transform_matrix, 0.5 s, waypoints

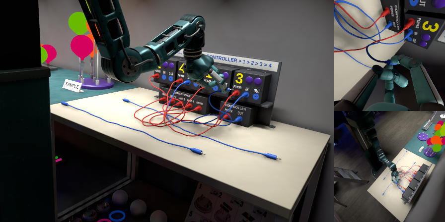R 537 -191 160, 54 -54 -65, 27 -62 74, 21, tips 0 30 107, 11 6 151, -12 7 150. Base. Camera -373 -567 367, 80 52 -29, 56 -82 8
matrix: 0.797 0.270 0.540 0.537 0.574 -0.619 -0.537 -0.191 0.189 0.738 -0.648 0.160; gripper: 0.021; thumb: 0.000 0.030 0.107; index: 0.011 0.006 0.151; middle: -0.012 0.007 0.150
base: 0.000 0.000 0.000

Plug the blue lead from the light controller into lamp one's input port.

matrix: 0.361 0.548 0.754 0.570 0.931 -0.249 -0.265 -0.134 0.043 0.798 -0.601 0.160; index: -0.012 -0.007 0.134; middle: 0.011 -0.006 0.134
